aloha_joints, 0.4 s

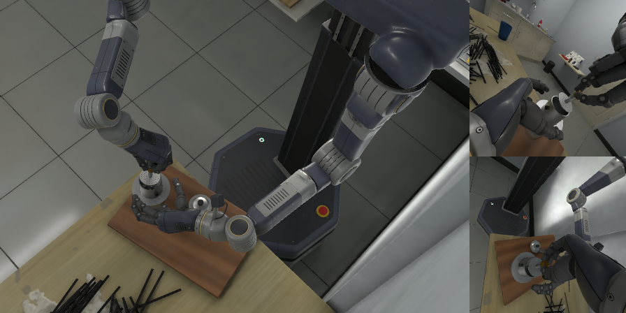R joints 16 79 -86 59 110 -90 -113, 498 -26 213, 19 11 -98, -88 46 -12, 7, tips 15 36 124, 23 59 125, 7 58 125, -10 43 55, -22 42 51. L joints 2 11 0 74 76 -60 -9, 509 8 139, -12 -94 -31, -99 12 0, 92, tips 15 7 124, 23 -98 125, 6 -101 125, -10 -40 66, -22 -39 60. Torso joints 623. Base. Camera 758 473 1363, -34 -31 -89, -79 60 9
[0.038, 0.194, -0.007, 1.295, 1.332, -1.052, -0.150, 0.96, 0.015, 0.007, 0.124, 0.023, -0.098, 0.125, 0.006, -0.101, 0.125, -0.010, -0.040, 0.066, -0.022, -0.039, 0.060, 0.275, 1.387, -1.494, 1.038, 1.928, -1.567, -1.978, 0.07, 0.015, 0.036, 0.124, 0.023, 0.059, 0.125, 0.007, 0.058, 0.125, -0.010, 0.043, 0.055, -0.022, 0.042, 0.051, 0.623, 0.000, 0.000, 0.000]

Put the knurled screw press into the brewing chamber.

[-0.012, 0.194, -0.030, 1.266, 1.351, -0.973, -0.165, 0.78, 0.015, -0.003, 0.124, 0.024, -0.090, 0.126, 0.006, -0.093, 0.125, -0.010, -0.041, 0.066, -0.021, -0.039, 0.060, 0.275, 1.387, -1.494, 1.038, 1.928, -1.568, -1.978, 0.00, 0.015, 0.054, 0.117, 0.022, 0.050, 0.122, 0.006, 0.048, 0.120, -0.010, 0.044, 0.055, -0.022, 0.042, 0.051, 0.623, 0.000, 0.000, 0.000]
